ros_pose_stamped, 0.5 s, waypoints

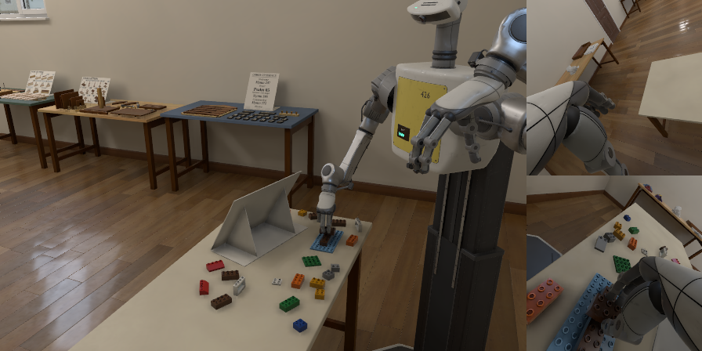R 167 -448 62, 0 0 -100, 66 75 0, 26, tips 15 29 134, 27 70 136, 7 71 135, -11 46 60. L 402 449 667, 0 0 -100, -100 0 0, 104, tips 9 10 133, 25 -112 135, 6 -113 135, -11 -113 131. Base. Camera 940 1059 917, -29 -89 -34, -95 32 -2
right_pose: {position: {x: 0.1671, y: -0.4479, z: 0.0620}, orientation: {x: 0.355, y: 0.935, z: 0.000, w: 0.000}}
right_gripper: {position: 0.0259}
right_thumb: {thumb_x: 0.0150, thumb_y: 0.0286, thumb_z: 0.1340}
right_index: {index_x: 0.0266, index_y: 0.0704, index_z: 0.1357}
right_middle: {middle_x: 0.0067, middle_y: 0.0710, middle_z: 0.1350}
right_ring: {ring_x: -0.0108, ring_y: 0.0462, ring_z: 0.0602}
left_pose: {position: {x: 0.4019, y: 0.4494, z: 0.6666}, orientation: {x: -0.707, y: 0.707, z: -0.001, w: 0.000}}
left_gripper: {position: 0.1037}
left_thumb: {thumb_x: 0.0088, thumb_y: 0.0100, thumb_z: 0.1331}
left_index: {index_x: 0.0249, index_y: -0.1124, index_z: 0.1349}
left_middle: {middle_x: 0.0065, middle_y: -0.1126, middle_z: 0.1353}
left_ring: {ring_x: -0.0113, ring_y: -0.1132, ring_z: 0.1313}
base: {forward: 0.0000, left: 0.0000, turn_left: 0.000}

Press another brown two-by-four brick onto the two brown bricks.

right_pose: {position: {x: 0.1673, y: -0.4472, z: 0.0597}, orientation: {x: 0.362, y: 0.932, z: -0.001, w: 0.000}}
right_gripper: {position: 0.0111}
right_thumb: {thumb_x: 0.0160, thumb_y: 0.0548, thumb_z: 0.1259}
right_index: {index_x: 0.0243, index_y: 0.0560, index_z: 0.1308}
right_middle: {middle_x: 0.0060, middle_y: 0.0592, middle_z: 0.1302}
left_pose: {position: {x: 0.4021, y: 0.4494, z: 0.6665}, orientation: {x: -0.707, y: 0.707, z: -0.002, w: -0.001}}
base: {forward: 0.0004, left: 0.0003, turn_left: 0.000}
